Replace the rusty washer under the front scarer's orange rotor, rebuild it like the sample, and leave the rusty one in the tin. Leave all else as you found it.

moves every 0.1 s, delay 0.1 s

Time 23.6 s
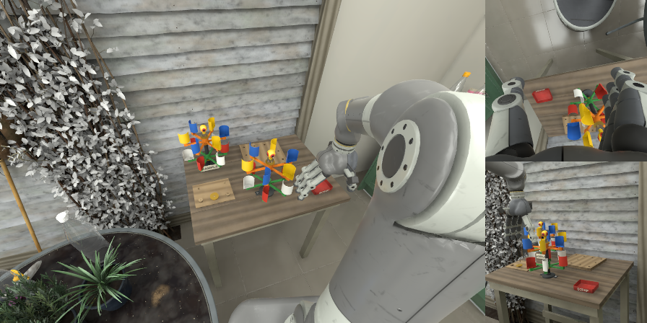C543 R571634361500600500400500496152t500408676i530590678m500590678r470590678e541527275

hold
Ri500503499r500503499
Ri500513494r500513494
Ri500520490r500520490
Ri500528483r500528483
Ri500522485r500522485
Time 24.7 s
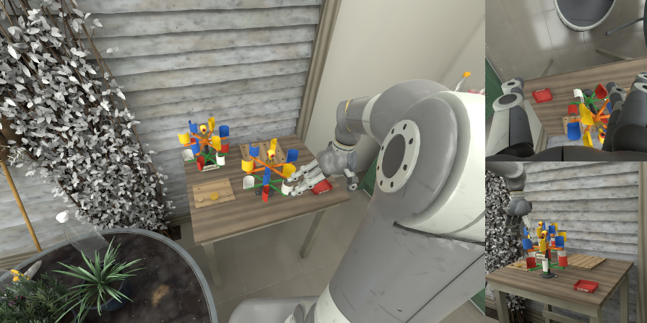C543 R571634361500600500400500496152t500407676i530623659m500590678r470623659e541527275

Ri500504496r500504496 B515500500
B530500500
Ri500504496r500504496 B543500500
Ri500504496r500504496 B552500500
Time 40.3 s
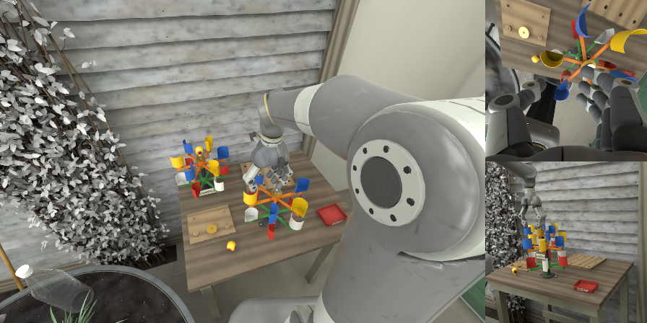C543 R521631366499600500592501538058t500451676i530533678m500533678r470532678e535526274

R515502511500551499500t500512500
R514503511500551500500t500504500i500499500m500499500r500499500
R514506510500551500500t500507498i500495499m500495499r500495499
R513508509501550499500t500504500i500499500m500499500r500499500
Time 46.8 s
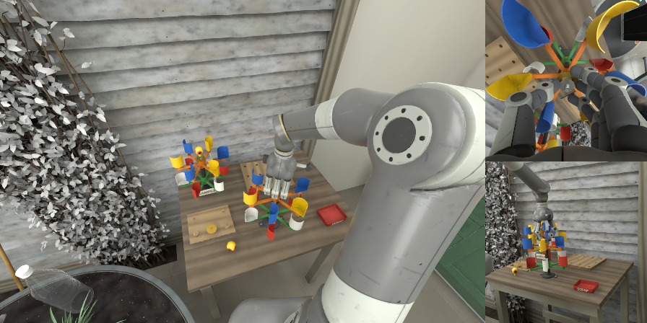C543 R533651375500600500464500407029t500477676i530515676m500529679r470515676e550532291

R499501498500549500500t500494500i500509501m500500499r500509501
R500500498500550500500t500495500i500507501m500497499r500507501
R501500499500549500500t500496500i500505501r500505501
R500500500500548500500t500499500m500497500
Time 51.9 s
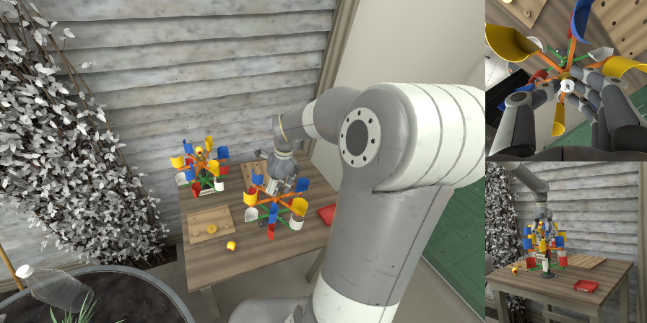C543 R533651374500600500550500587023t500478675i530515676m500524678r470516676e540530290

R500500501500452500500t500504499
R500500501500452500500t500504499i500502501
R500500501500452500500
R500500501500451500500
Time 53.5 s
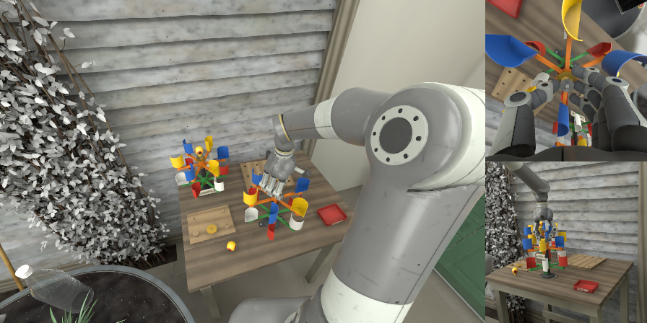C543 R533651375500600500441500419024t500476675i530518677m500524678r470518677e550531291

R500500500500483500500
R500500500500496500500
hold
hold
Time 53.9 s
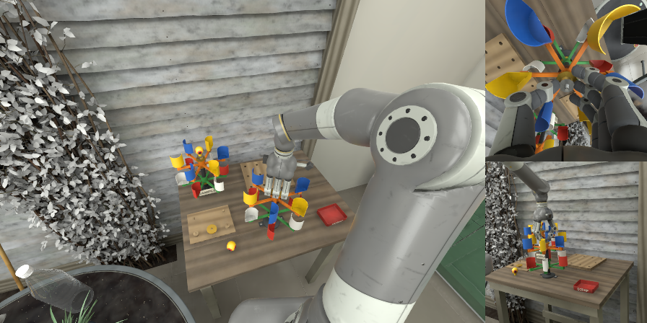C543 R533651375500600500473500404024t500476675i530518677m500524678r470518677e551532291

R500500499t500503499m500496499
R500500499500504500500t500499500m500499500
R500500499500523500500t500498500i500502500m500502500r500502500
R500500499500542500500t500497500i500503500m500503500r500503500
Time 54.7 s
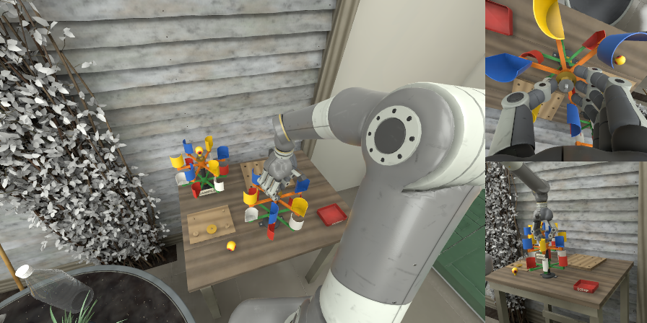C543 R533651374500600500416500446033t500472676i530522677m500528679r470522677e548531291

R500500500500548500500r500503501
R500500500500549500500r500503501
R500499499500549500500i500502500
R500499499500549500500m500499499
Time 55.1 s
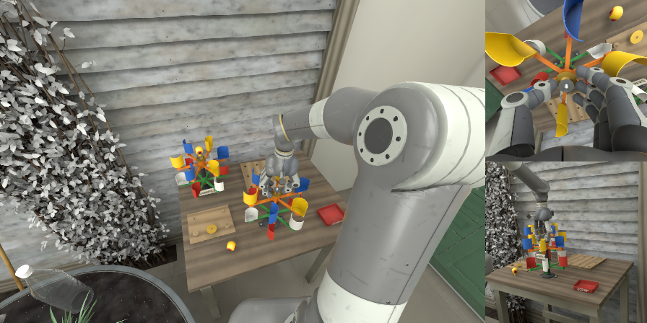C543 R533651374500600500404500528033t500471676i530526678m500528679r470526678e545531291

R500500500500548500500
R500500500500548500500r500501500
R500500500500549500500
R500500499500549500500
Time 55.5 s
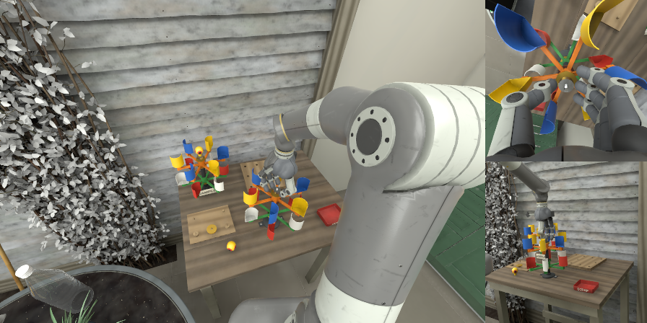C543 R533651374500600500449500586032t500471676i530527678m500527678r470527678e543531290

R500500500500548500500
R500500500500548500500
R500500500500549500500
R500500500500548500500
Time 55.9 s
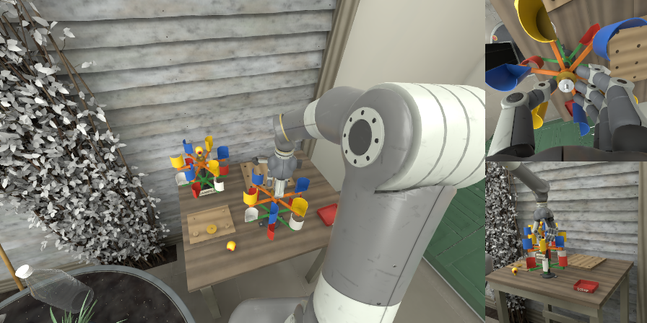C543 R533651374500600500522500598032t500471676i530527678m500527678r470527678e541530290

R500500500500548500500
R499500500500549500500
R499500500500549499500
R500500500500548499500
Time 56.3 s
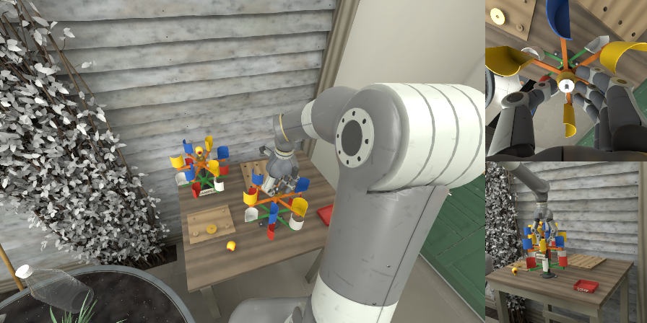C543 R533651374500600500583500556032t500471676i530527678m500527678r470527678e539530290

R500500500500548500500
R500499500500548500500
R500499500500549500500
R500500500501549500500
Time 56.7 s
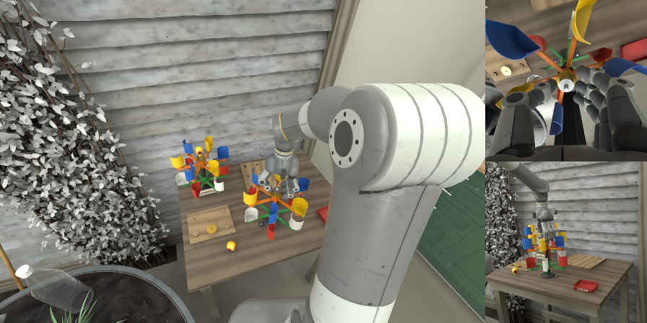C543 R533651374500600500599500484032t500471676i530527678m500527678r470527678e537530290

R500500500500548500500
R500500501500548500500e500500501
R500500501500538500500
R501500500500517500500
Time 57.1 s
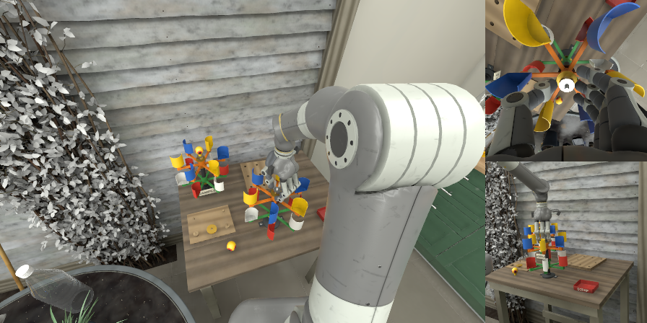C543 R533651374500600500563500422032t500471676i530527678m500527678r470527678e536530290

hold
R500500500500500499500
hold
R500500500500500500500
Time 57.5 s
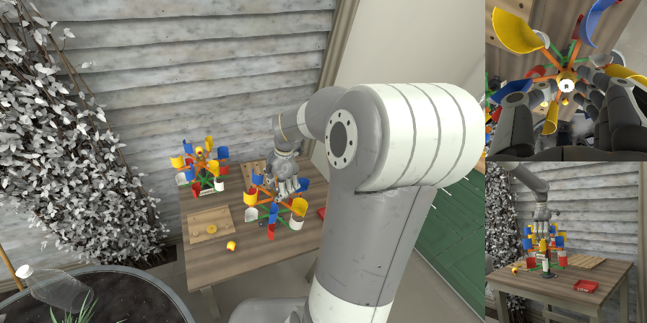C543 R533651374500600500556500417032t500471676i530527678m500527678r470527678e536530290

Rt500505500i500495500m500496500r500495500
R500500500500499500500
Ri500495500
R500500500500499500500i500499500m500499500r500499500
R500500500500498500500t500508497i500497499m500496499r500497499
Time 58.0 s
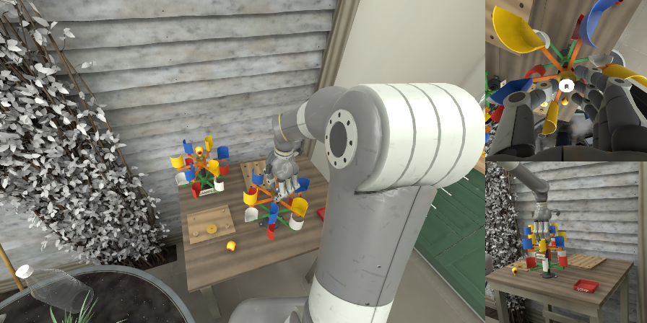C543 R533651374500600500557500418027t500474676i530523678m500525678r470523678e536530290

Rt500515494i500494497m500492497r500494497
R500500500500488500500t500515493i500493497m500491497r500493497
R501499500500469500500t500515494i500494498m500489497r500494498
R501499499500456500500t500513495
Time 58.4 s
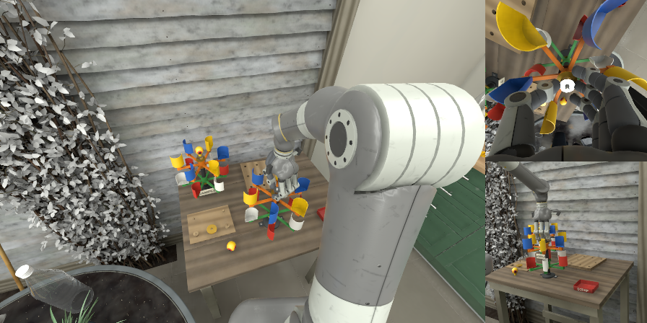C543 R533651375500600500564500423024t500478674i530517676m500525678r470518676e536530290

R501499499500452500500t500513495m500488497r500498500
R501499499500451500500t500513496
R502499499500451501500t500512496
R502499500500451501500t500511497i500500501r500500501
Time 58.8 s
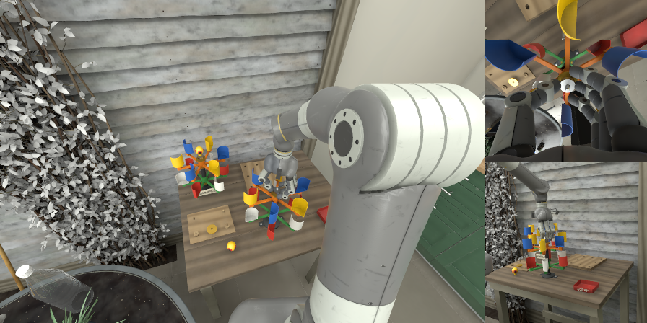C543 R532651374501600500598499482024t500478674i530514675m500525678r470514675e537530290

R502499500500451500500t500510497i500501501m500489497r500501501
R502499500500451500500t500509497m500490498r500502501
R501499500500451500500t500508498i500502501m500492499
R501500501500451500500t500506498i500503501m500493499r500503501
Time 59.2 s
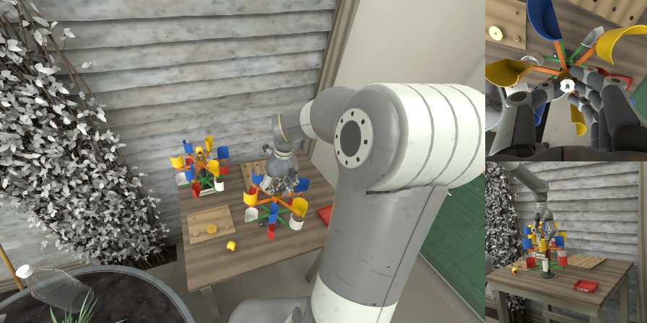C543 R533651374500600500584500554024t500478675i530515676m500525678r470515676e539530290

R501500501500451501500t500505498m500494498
R501500501500451501500t500504499i500503501r500503501
R501500501500451500500t500503499m500495499
R500500501500451500500m500494499
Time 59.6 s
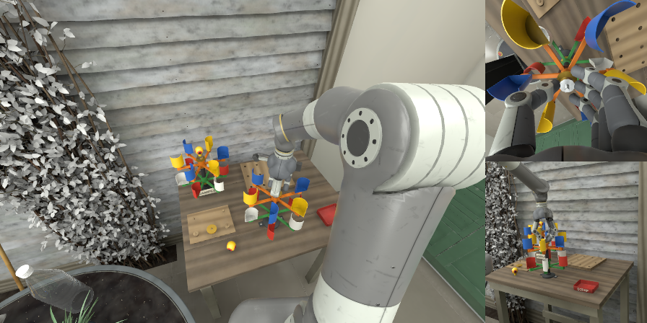C543 R533651374500600500524500597025t500477676i530517677m500525678r470518677e540530290

R500500501500452500500t500504498
R500500501500452500500t500505498
R500500500500451500500t500506498
R500500500500452500500t500507498i500499500m500494498e508501501
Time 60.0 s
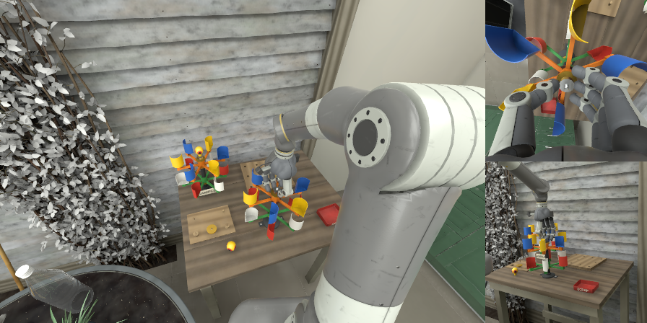C543 R533651374500600500452500588025t500476676i530518677m500524678r470519677e542530290

R500500500500452500500r500499500
R500500500500452500500t500508498m500493498
R499500500500451500500t500507498
R499500501500451500500
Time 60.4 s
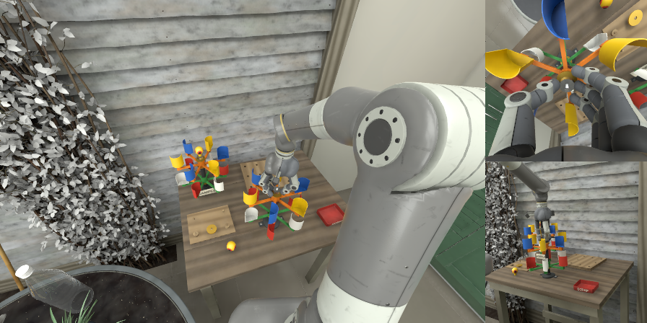C543 R533650374500600500408500540025t500476676i530518677m500524678r470519677e545531290

R500500500500451500500t500506498
R499500500500450499500t500505499m500494498
R499500500500450499500i500501500r500501500
R499500500499449500500t500504499
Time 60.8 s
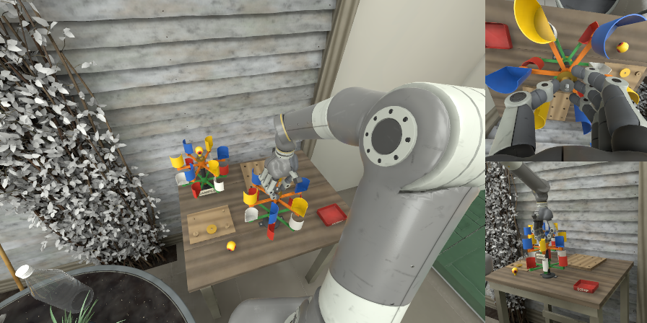C543 R533650374500600500410500457025t500476676i530518677m500524678r470518677e547531290

R500500500499449500500m500495499
R500500500500453500500
R500500500500472500500
R500500500500491500500
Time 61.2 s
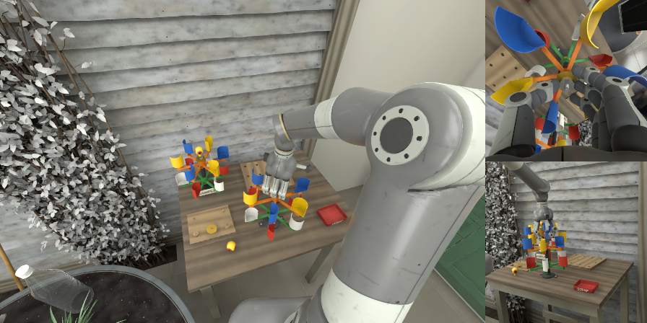C543 R533650375500600500465500406025t500476676i530518677m500525678r470519677e550531291

hold
hold
R500500499t500502499m500497499
R500501499500505500500t500501500m500500501
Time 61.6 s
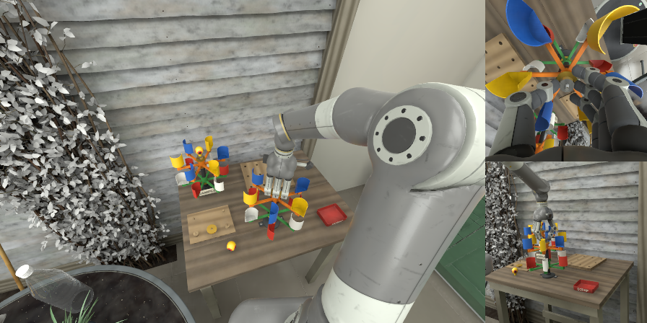C543 R533650375500600500472500404025t500476676i530518677m500525678r470519677e550532291

R500501499500523500500t500499500i500502500m500502500r500502500
R500500499500541500500t500497500i500503500m500503500r500503500
R500500499500548500500t500496500i500505500m500504500r500505500
R500500499500549500500t500496500m500502500
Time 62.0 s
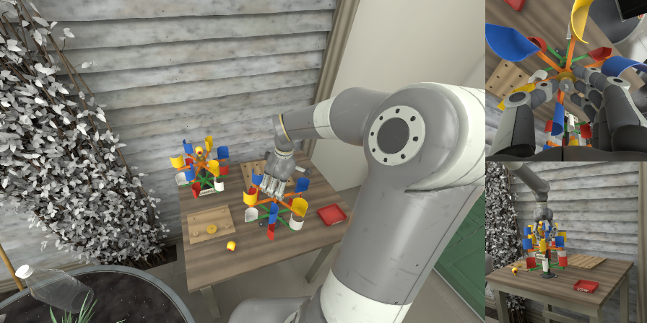C543 R533650374500600500434500425029t500474676i530520677m500527679r470521677e549531291

R501500500500549500500
R501499500500549500500i500503500r500502500
R500499500500549500500i500503501r500502501
R500500500500548500500m500499500r500502501
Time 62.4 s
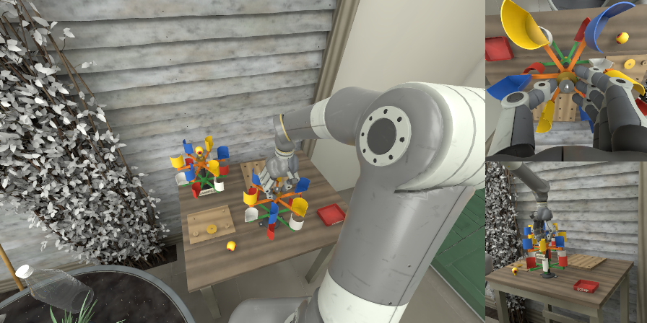C543 R533650374500600500400500490034t500471676i530524677m500528679r470524677e546531290

R500500500500548500500r500502501
R500500500500549500500i500501500m500499499
R500500499500549500500r500501500
R500500499500548500500
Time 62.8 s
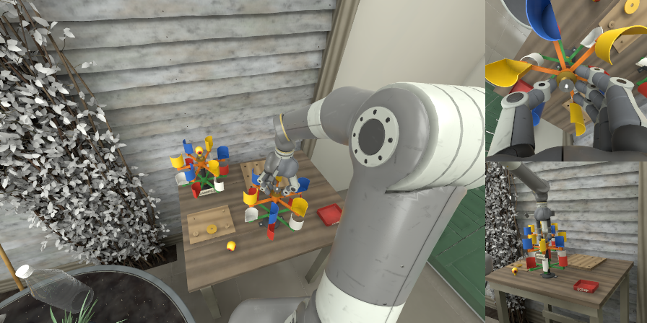C543 R533650374500600500421500561033t500470676i530526678m500527678r470526678e544531290

R500500500500549500500
R500500500500549500500
R500500500500548500500
R499500500500548500500
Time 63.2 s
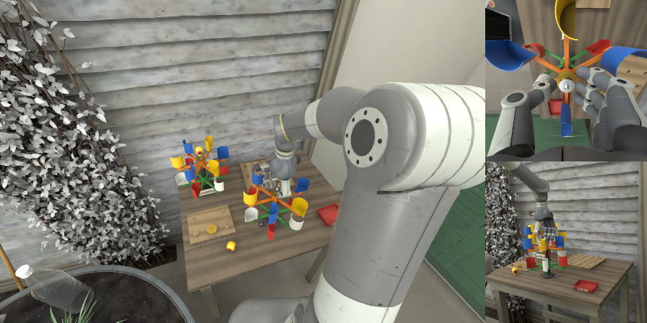C543 R533651374500600500476500597033t500470676i530527678m500527678r470527678e541530290

R499499500500549500500e499500500
R500499500500549500500
R501500500500548500500
R500500500500548500500
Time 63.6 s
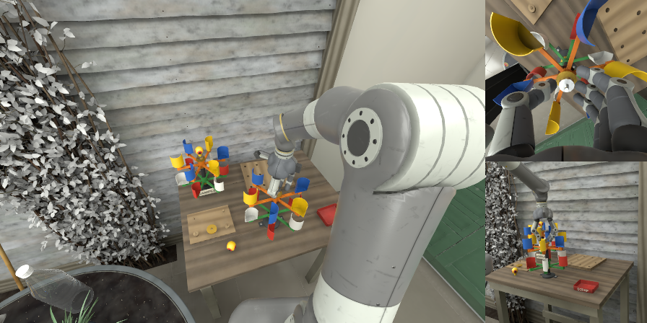C543 R533650374500600500557500582033t500470676i530527678m500527678r470527678e540530290

R499500500500549500500
R499500500500549500500
R500500500500548500500
R500500501500548500500
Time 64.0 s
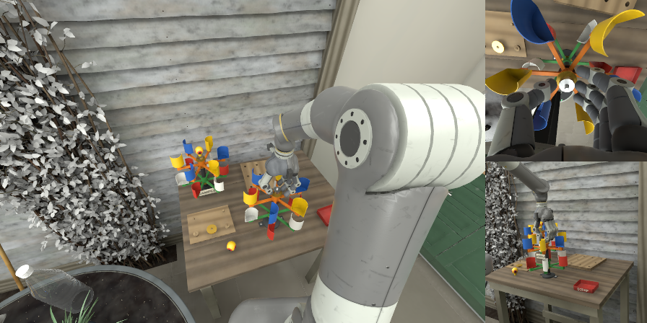C543 R533651374500600500598500521033t500470676i530527678m500527678r470527678e538530290

R500500500500548500500
R500500500500549500500
R500500500500549499500
R500500500500548499500
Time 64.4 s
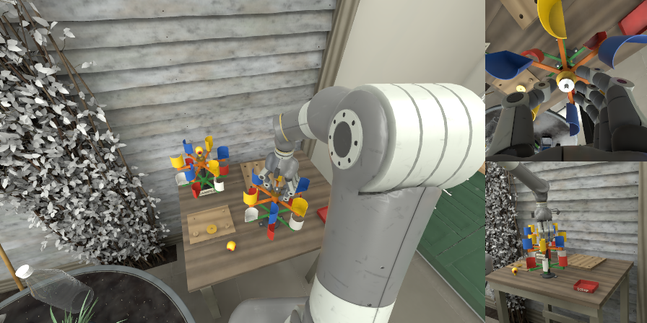C543 R533651374500600500586500449033t500470676i530527678m500527678r470527678e537530290

R500500500500537500500
R501500500500518500500
hold
hold
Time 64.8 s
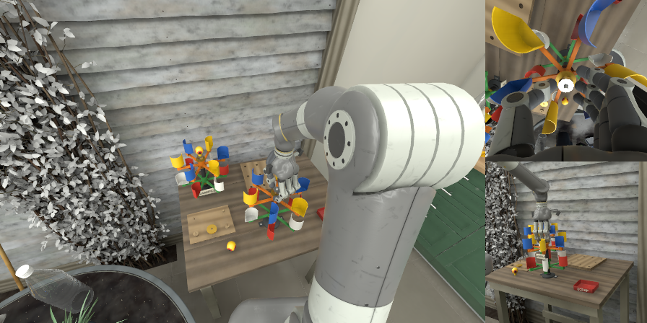C543 R533651374500600500556500417033t500470676i530527678m500527678r470527678e535530290

hold
R499499501500499500500t500506500i500495500m500496500r500495500
hold
R499500501500499500500i500495500m500496500r500495500
R500500500500498500500t500502499i500500499m500499500r500500499
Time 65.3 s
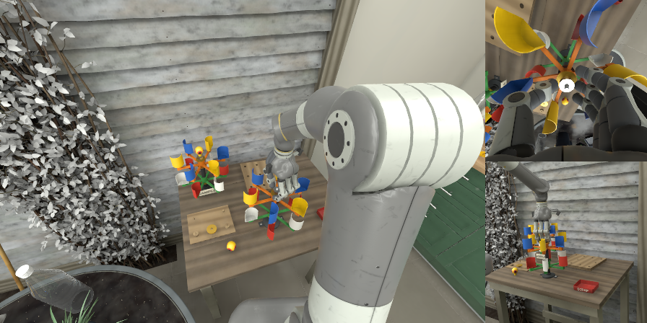C543 R533650374500600500556500417028t500474676i530524678m500525678r470524678e535530290

Rt500506497i500498499m500496499r500498499
R500500500500496500500t500511495i500496498m500493498r500496498
R500500500500479500500t500512495
R500499500500460500500t500513495i500496498m500491497r500495498
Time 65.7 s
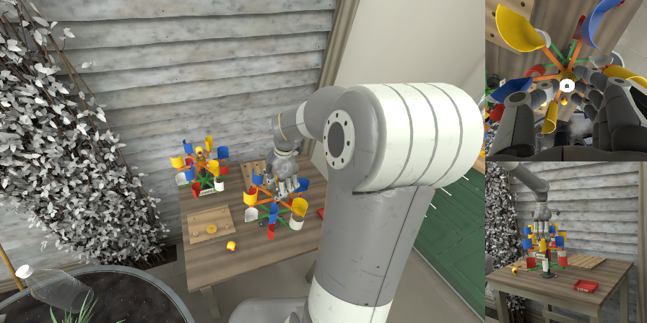C543 R533650375500600500560500420026t500476675i530521677m500525678r470521677e535530290

R500499499500453500500i500497499
R501499499500452501500t500514495i500496499m500488496r500496499
R501499500500452501500t500513496i500497500m500488497
R501499500500452500500r500498500
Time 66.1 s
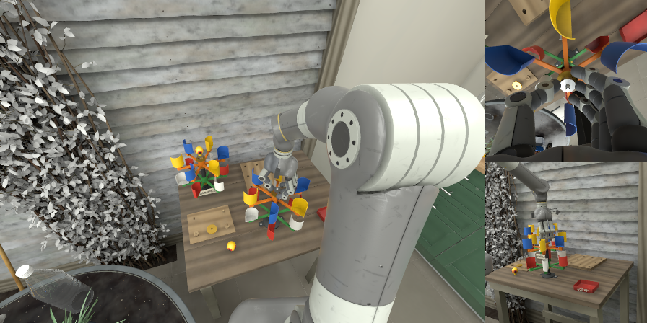C543 R532650374500600500597500474025t500478675i530516675m500526678r470516675e537530290

R502499500500452500500t500511496
R502499500500452500500t500510497i500501501m500489497r500501501
R502499501500452501500t500508497i500502501m500491498r500502501e508500499
R501499501500452501500t500506498i500503501m500492498r500503501
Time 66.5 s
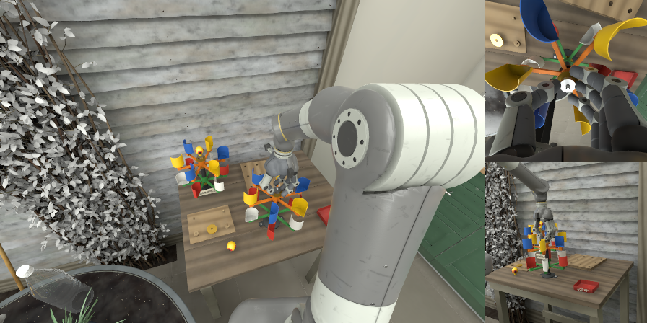C543 R532650374501600500588500547025t500478675i530515676m500526678r470515675e538530290

R501499501500452500500t500505498r500503501
R501500501500451500500t500505499i500502501
R501500502500451501500
R500499502500452501500
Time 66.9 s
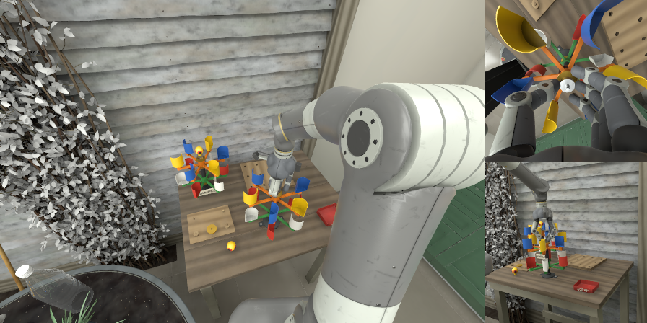C543 R533650374500600500533500594025t500477676i530517677m500526678r470517677e541530290

R500500501500452500500t500506498i500501500r500501500
R500500501500452500500t500506498m500494499
R499500501500452500500t500505498i500501500r500502500
R499500501500452500500
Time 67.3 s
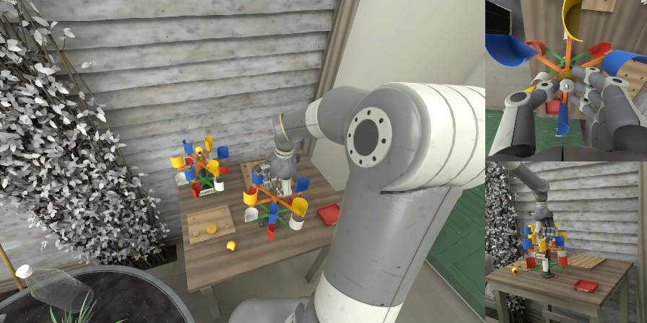C543 R533650374500600500460500592026t500476676i530518677m500525678r470518677e542530290

R499500501500452500500
R499500501500452500500t500507498m500494498r500499500
R500500501500451500500t500508497i500499500
R499500500500451500500t500509497m500494498r500498500
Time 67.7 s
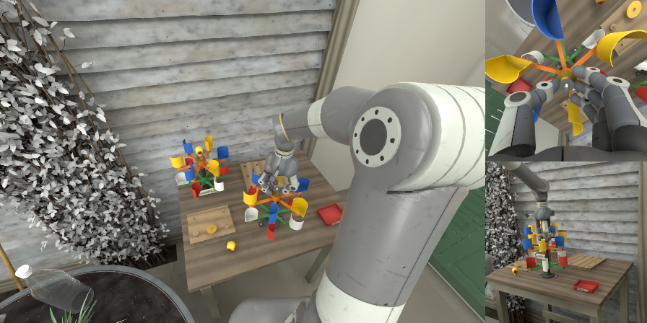C543 R533650374500600500413500549026t500475676i530519677m500525678r470520677e544530290

R499500500500451500500m500493498
R499500501500450500500e509501502
R499500500499450500500
R499500500499450500500t500507498
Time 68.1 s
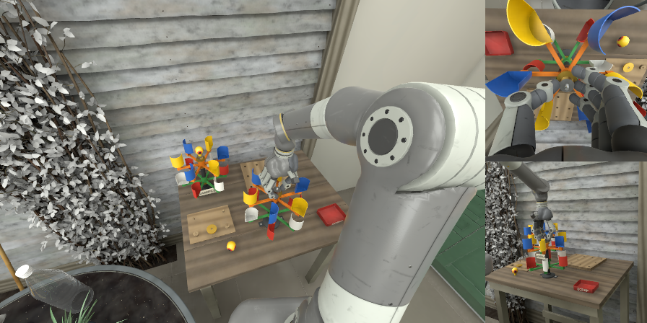C543 R533650375500600500406500465025t500476676i530518677m500525678r470518677e547531290

R499500500500449500500
R499500500500449500500t500506498
R499500500500462500500r500501500
R500500500500482500500
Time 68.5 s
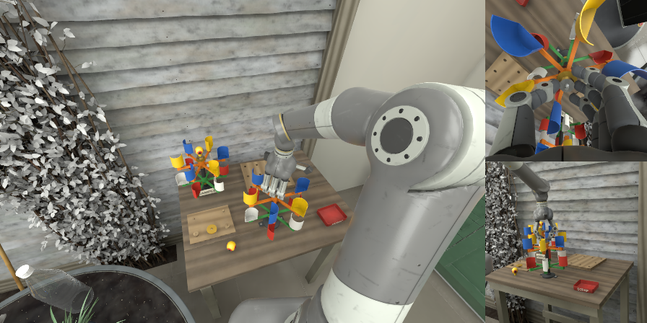C543 R533650375500600500458500409025t500476676i530518677m500525678r470518677e550531291

Rm500493498
hold
hold
R500500499500501500500t500503499m500496499
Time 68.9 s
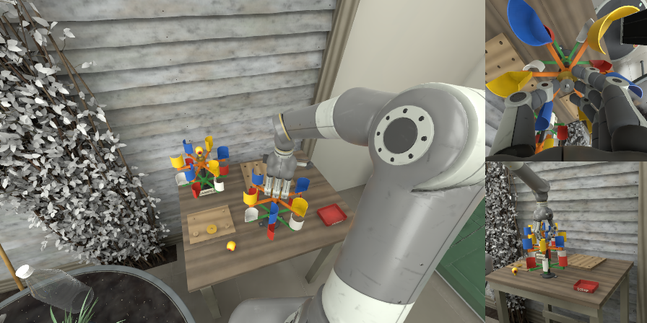C543 R533650375500600500473500404025t500476676i530518677m500525678r470519677e551532291

R500500499500505500500t500499500m500499500
R500500499500523500500t500498500i500502500m500502500r500502500
R500500499500541500500t500498500i500503500m500503500r500503500
R500500499500549500500t500497500i500505500m500504500r500504500
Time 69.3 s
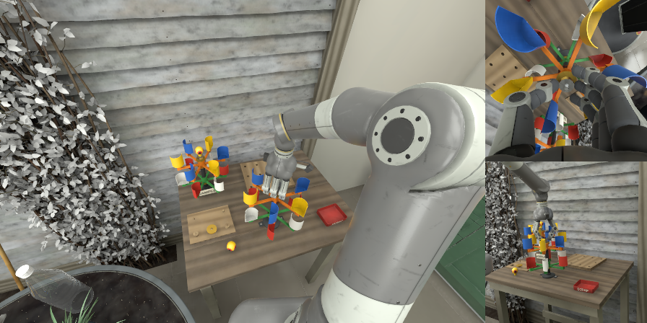C543 R533650374500600500458500409028t500474676i530518677m500525678r470519677e550531291

R500500500500551500500m500501500
R500500500500550500500r500502500
R500500500500549500500i500503500r500502500
R500500500500548500500t500499500i500503501r500503501
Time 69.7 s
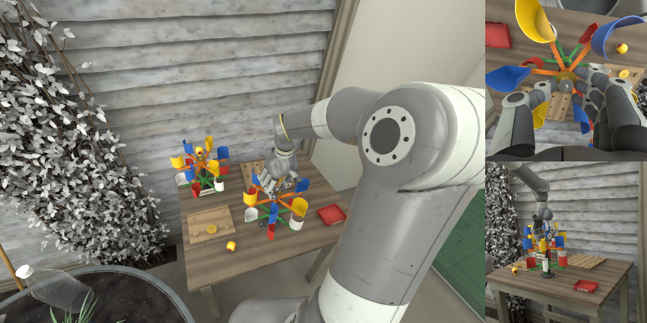C543 R533650374500600500404500473033t500472676i530523677m500528678r470523677e547531290

R500500500500548500500i500503501r500503501
R500499500500548500500r500503501
R500500499500548500500
R500500499500548500500i500501500
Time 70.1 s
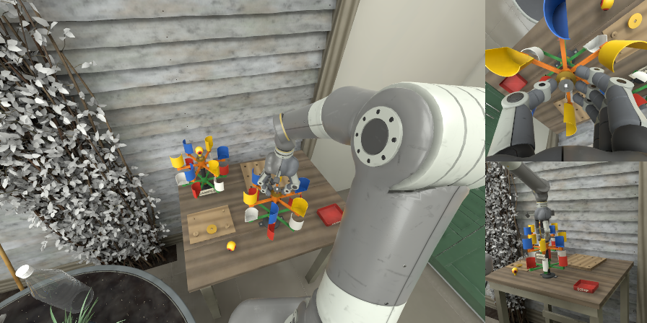C543 R533650374500600500411500546033t500471676i530526678m500528678r470526678e544531290

R500500500500549500500
R500500500500548500500
R500500500500548500500
R500500500500548500500
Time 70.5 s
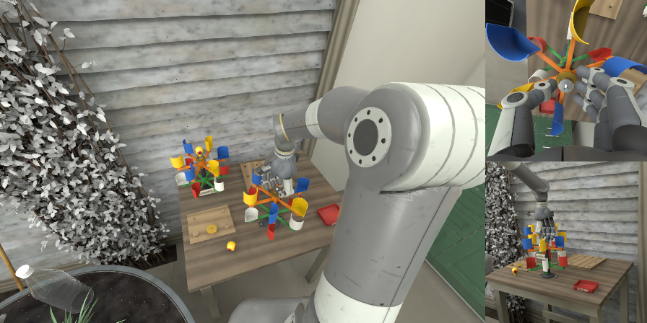C543 R533650374500600500458500591033t500471676i530527678m500528678r470526678e542530290

R500499500500548500500
R500499500500548500500
R500500500500548500500
R499500500500549500500
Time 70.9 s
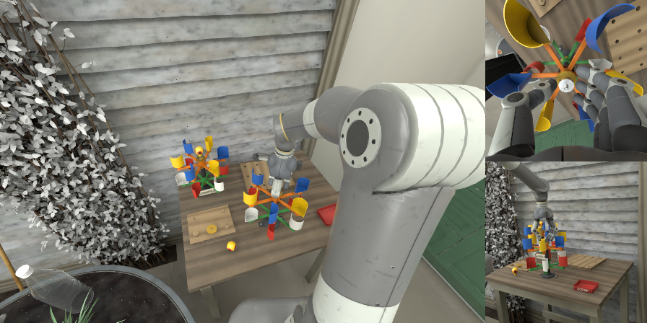C543 R533650374500600500539500592033t500471676i530527678m500528678r470526678e540530290

R499500500500549500500
R500500500500548500500
R500500500500548500500
R500500500500548500500
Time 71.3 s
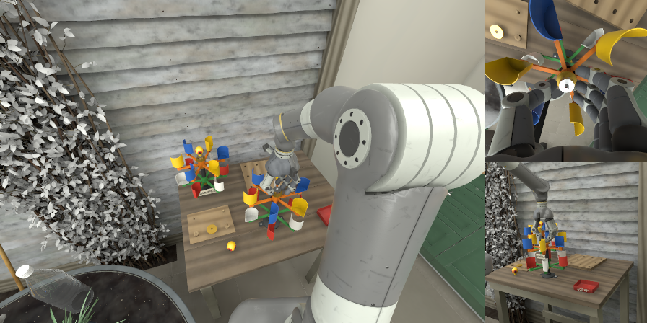C543 R533650374500600500592500540033t500471676i530527678m500528678r470526678e538530290

R500500500500548500500e500500500
R500500500500548499500
R501500500500547500500
R500500500500532500500
